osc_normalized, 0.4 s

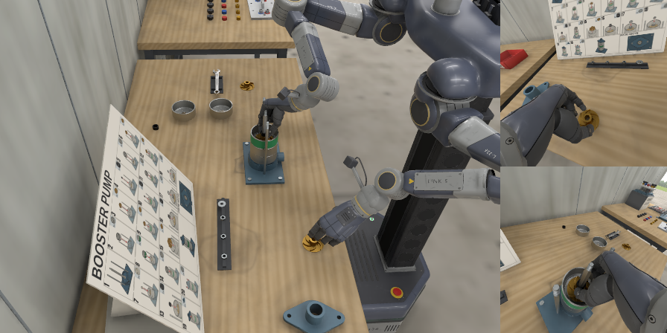R 458 -1 136, 33 20 -92, 51 -86 0, 9, tips 15 29 125, 15 62 126, 6 44 66, -10 42 59, -21 41 53. L 339 314 55, 22 -33 -92, -82 -57 1, 19, tips 15 -23 125, 15 -70 125, 6 -44 74, -10 -40 66, -21 -39 59. Base. Camera 586 985 959, -6 -71 -70, -100 7 2

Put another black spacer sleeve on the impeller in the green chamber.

[-0.002, 0.001, 0.263, 0.000, 0.000, 0.000, 0.60, 0.004, -0.036, 0.001, 0.000, 0.053, 0.001, 0.000, -0.001, 0.023, 0.001, 0.000, 0.016, -0.003, -0.007, 0.015, 0.000, 0.000, 0.000, 0.000, 0.000, 0.000, 0.61, 0.000, 0.000, 0.000, 0.000, 0.000, 0.000, 0.000, 0.000, 0.000, 0.000, 0.000, 0.000, 0.000, 0.000, 0.000, 0.000, 0.000, 0.000]
